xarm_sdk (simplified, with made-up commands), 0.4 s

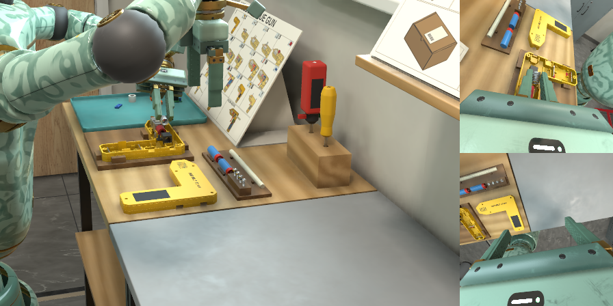R 441 -263 261, 0 1 -100, 0 -100 -1, 110. L 474 161 78, -12 -80 -58, -98 0 21, 17. Base. Camera 95 -1418 616, 30 88 -36, 95 -32 2
right.set_servo_cartesian([440.5, -262.6, 261.0, -179.6, -0.1, 0.1])
right.set_gripper_position(850)
left.set_servo_cartesian([474.4, 161.4, 78.0, 160.4, -51.7, -74.4])
left.set_gripper_position(128)
base.move(0.0, 0.0, 0.0)

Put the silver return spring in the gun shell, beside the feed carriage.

right.set_servo_cartesian([440.5, -262.4, 261.1, -179.6, -0.1, 0.1])
left.set_servo_cartesian([473.1, 158.4, 67.7, 159.7, -52.7, -73.8])
left.set_gripper_position(107)
base.move(0.3, -0.1, 0.0)
